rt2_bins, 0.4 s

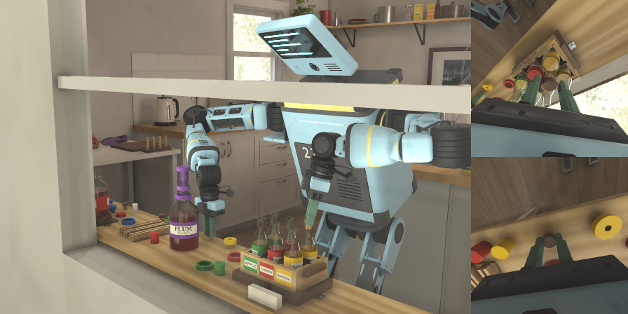R 331 -333 31, 0 0 -100, 1 100 0, 25. L 386 137 198, 14 -16 -98, 78 62 1, 36. Base. Camera 1446 905 599, -70 -69 -18, -71 71 0

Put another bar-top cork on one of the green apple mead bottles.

0 132 147 168 128 128 128 211 126 137 149 133 134 128 172 128 128 128
